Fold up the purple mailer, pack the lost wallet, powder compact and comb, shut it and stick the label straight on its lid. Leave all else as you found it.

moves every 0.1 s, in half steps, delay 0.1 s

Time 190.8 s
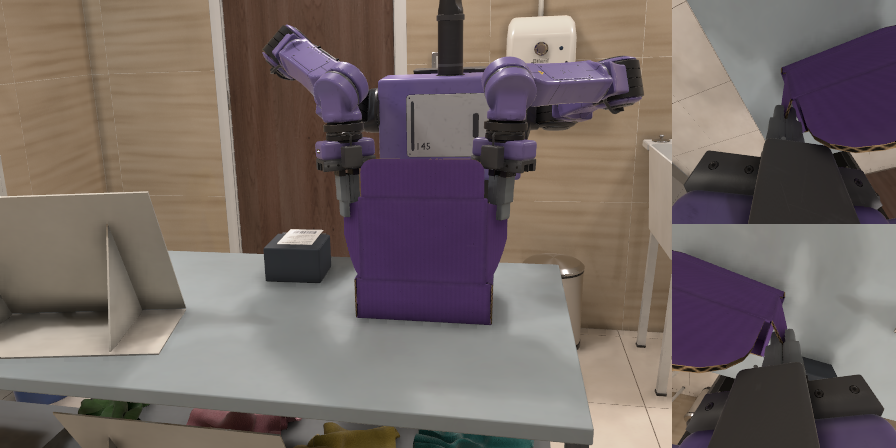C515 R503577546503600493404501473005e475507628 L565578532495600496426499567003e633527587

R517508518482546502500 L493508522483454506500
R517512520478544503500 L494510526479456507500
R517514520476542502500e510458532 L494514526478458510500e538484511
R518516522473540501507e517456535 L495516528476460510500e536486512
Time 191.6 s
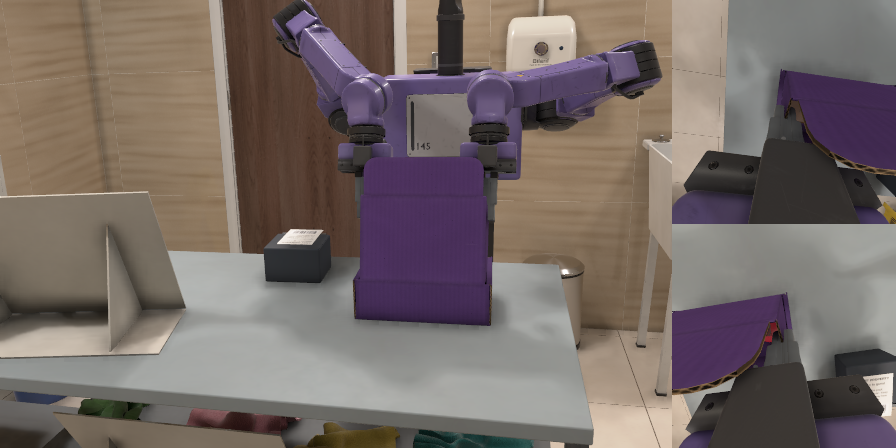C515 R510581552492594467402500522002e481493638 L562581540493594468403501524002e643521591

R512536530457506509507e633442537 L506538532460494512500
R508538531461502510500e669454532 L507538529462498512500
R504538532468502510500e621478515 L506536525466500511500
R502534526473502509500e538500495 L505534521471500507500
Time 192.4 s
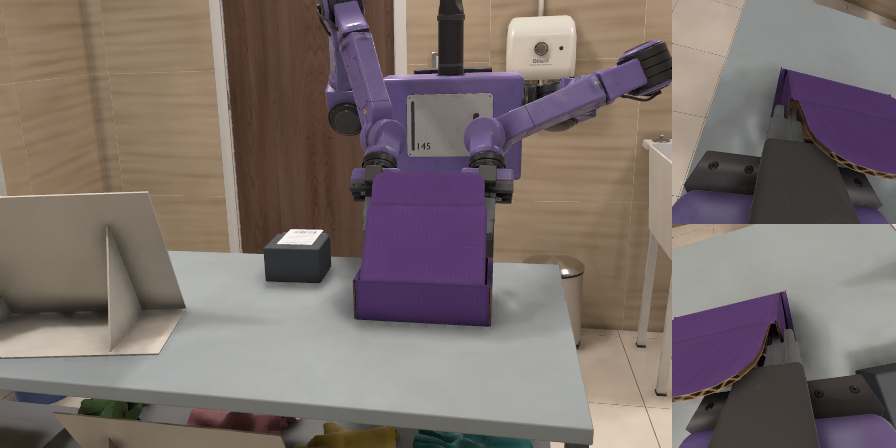C515 R512591561482570431404502526003e502484642 L563591549484570430402497519002e650522592

R507542511460500506500e431580424 L505544511463500509500e491562480
R504530507470500505500e448566443 L504532507475500506500
R503516503486500501516e464540470 L501518506488500503516
R501508512508500498500e465512501 L506512515508500498500
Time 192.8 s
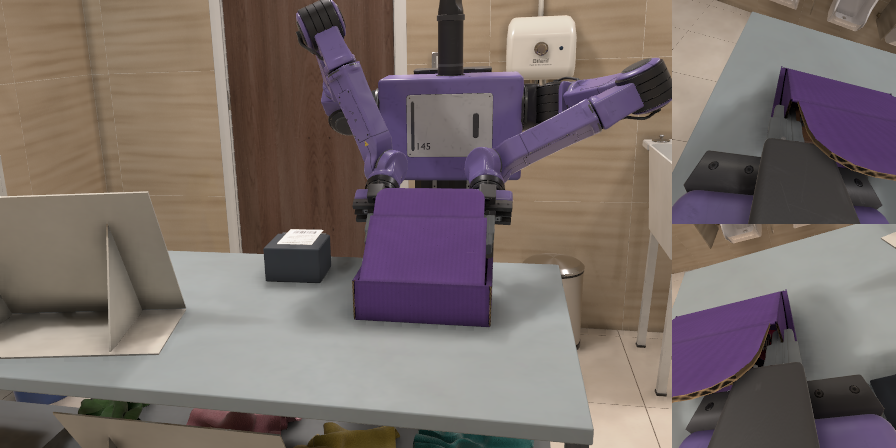C515 R513598563480552417403504525002e491495631 L564598551480551417402496521002e649531589

R498508525524498496500e454496522 L512508524523502492500
R477506539536496497500e442478548 L539506523535504485500
R449504542545492497500 L565502513541506481500
R413496538549490498500 L595496493544510479500
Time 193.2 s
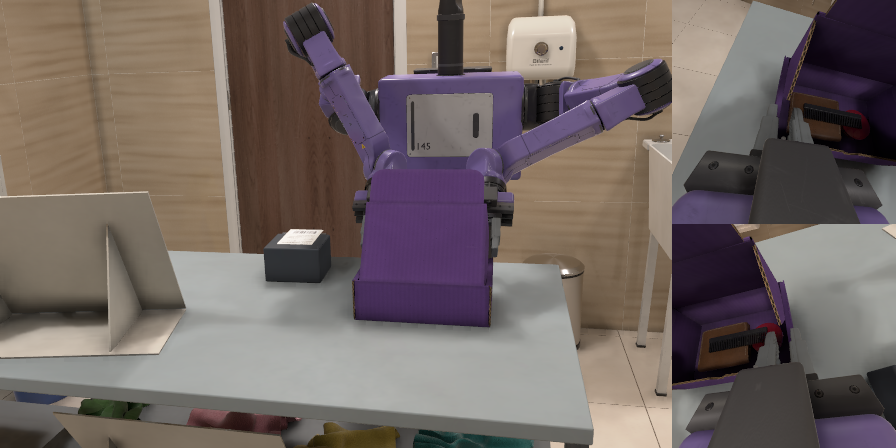C515 R512600566481559421403503525019e484496632 L566600554481559421402497521018e651530590

R397490532548486500500 L608484477542512477500
R408482521535476501500 L586458466531522478500e585480559
R434480508519466503500 L552432460521532476500e557478546
R453480502509458504500 L524414457511540477500e533478533
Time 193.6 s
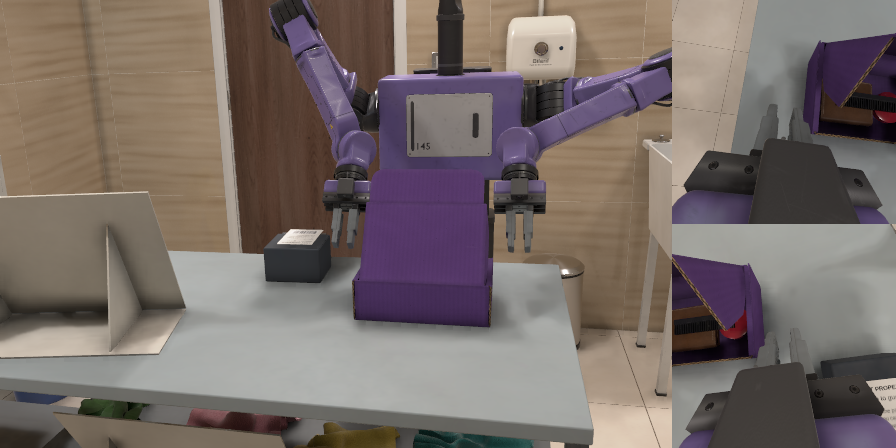C515 R497599572487577438401497517019e477488647 L582598551485577438404504528018e667525600

R460484498505454505500 L513406453506542476500e516476523
R463484491504454507500 L509406454504542476500
R469482485504454507500 L512406456505542478500
R476484477503454505500 L510406456505544478500
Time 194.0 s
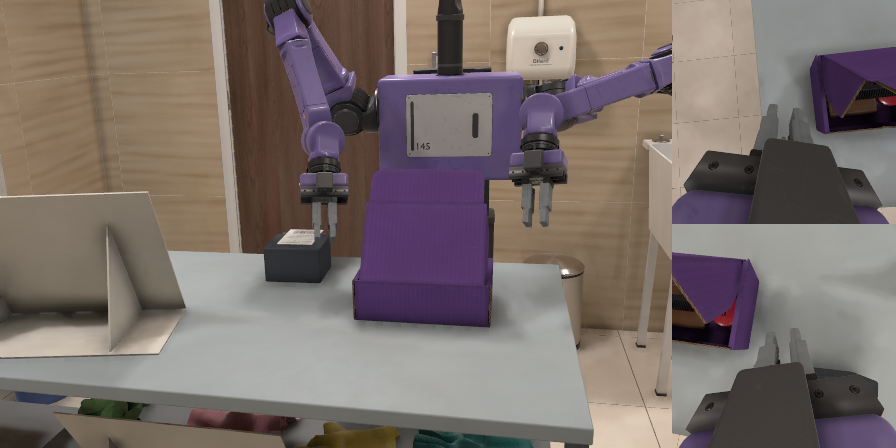C515 R490596571501580440401494491019e474486655 L585583544483583447414514550018e672521605

R482486471503454505500 L505406455507544478540
R487492466503452505500 L491406457506544476540
R491494463503454505500e524504465 L474412461504542476540e450472480
R495496462503454505500e529508458 L450424473504542476540e433472471
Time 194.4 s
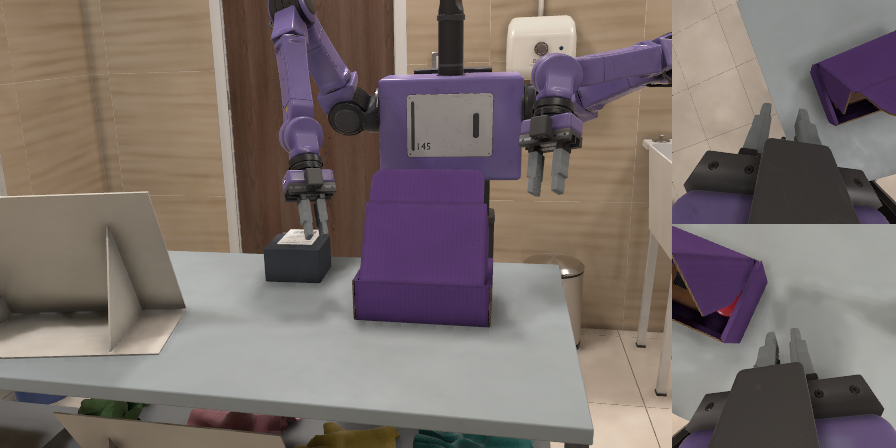C515 R487593567514581443407491465019e476485654 L587567537481587455432522570049e669516605

R498494461503454505497e533510452 L430442485504542476536e419476465
R502494460503452505500e529514450 L412462495505542478500
R500496461503452505497e528520448 L402480504505542478500
R500498461503454505500e526524448 L396494512505542478500
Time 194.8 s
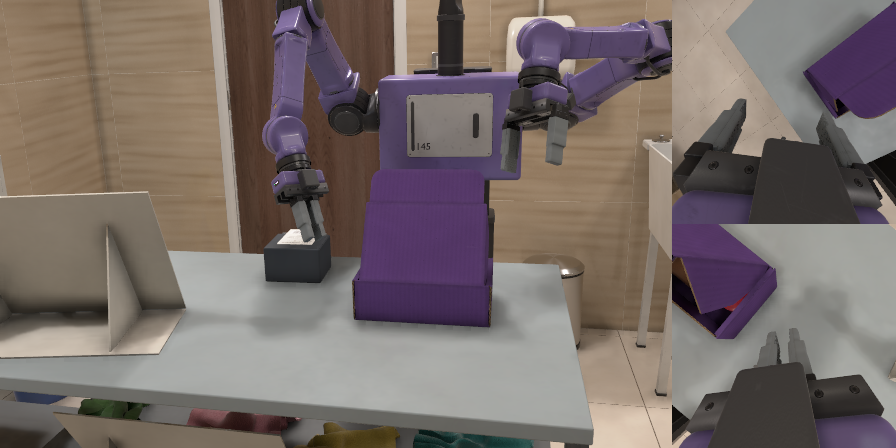C515 R486592561526583450420489441016e481487646 L577556533483591462455527585094e656512599

R500498461503454505497e526528448 L396502514505544478500
R502496460503454505500e524532447 L397504516503544479500
R503496462503454505497e524536447 L399504515503542479500
R503496462503454505500e522540447 L397504518503542479500
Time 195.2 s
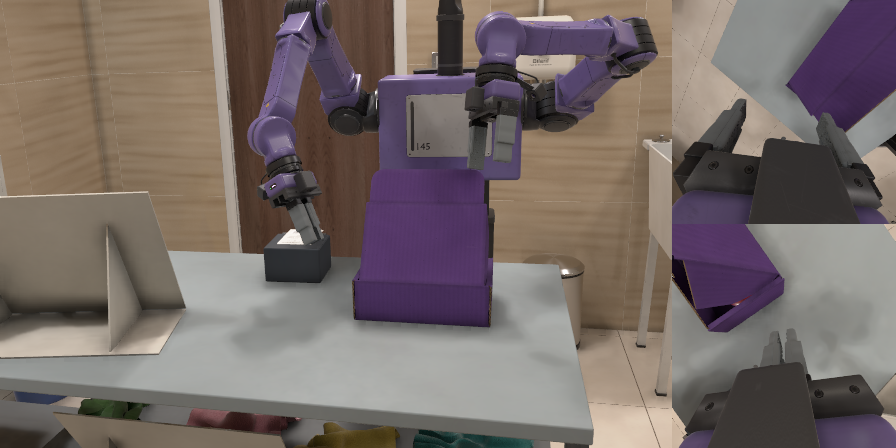C515 R486592554535585461440489421009e486491637 L559555535486594469481528594094e639511594

R501496463503454505497e522544447 L397506516505542478500
R500496461503452503500e519550446 L395504516505542478500
R501496463503456503500e518554448 L403506514505540478500
R501498473503468503500 L431504511502528485500
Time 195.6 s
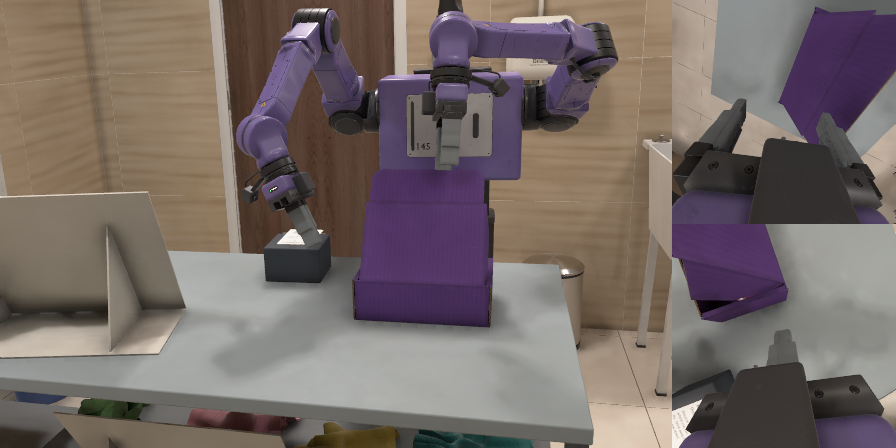C515 R487591548542587473464489407000e490498628 L542556537492596475509526596094e619513593

hold
hold
hold
hold
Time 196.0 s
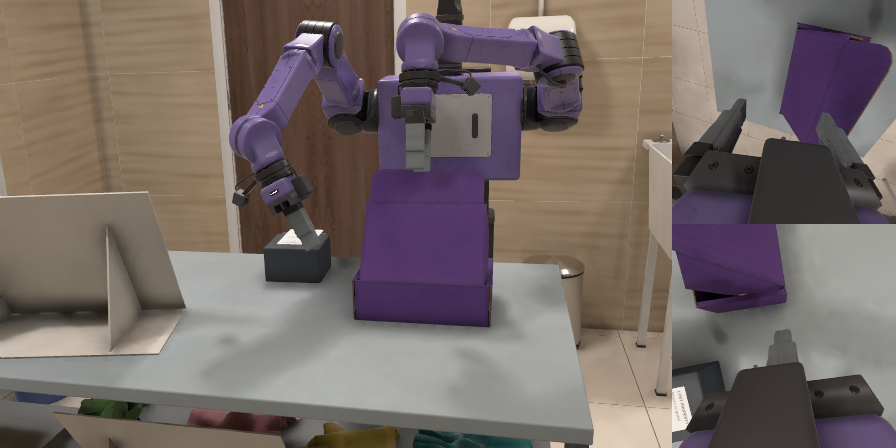C515 R487591544544588481478490403000e491504624 L533557539496597477522523595094e607515594

hold
hold
hold
R498500500
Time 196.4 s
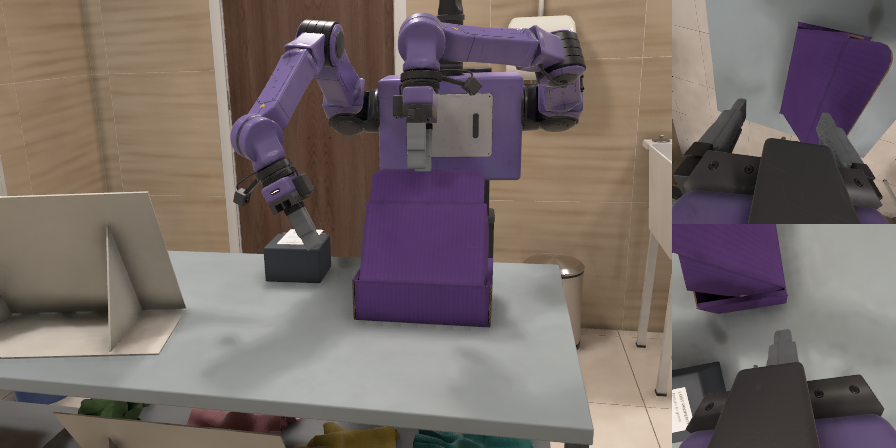C515 R487591544544588481478490403000e491504624 L533557539495597477522524595094e607515594

hold
hold
hold
L506518532500502500500
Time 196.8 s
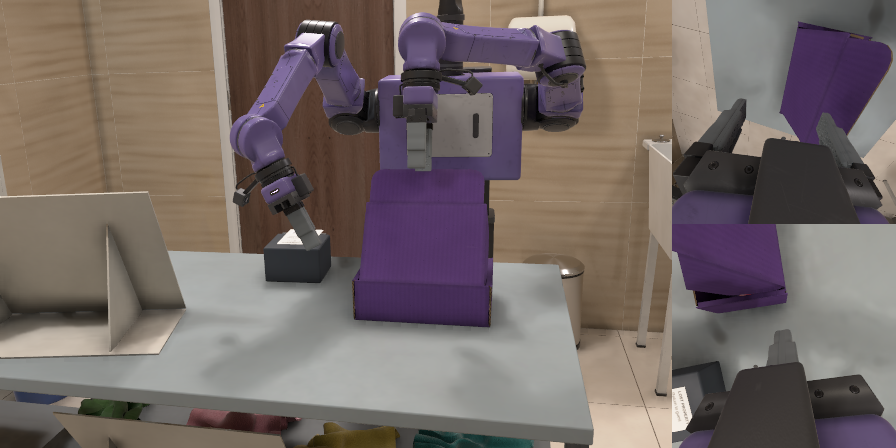C515 R487591544544588481477490403000e491504624 L533557539495597477522524595094e607515594

L516538562
L521560585504504501500
R508500498 L523570585510502499500e557500488
R533506483e533510485 L521582577516500498500e538516486
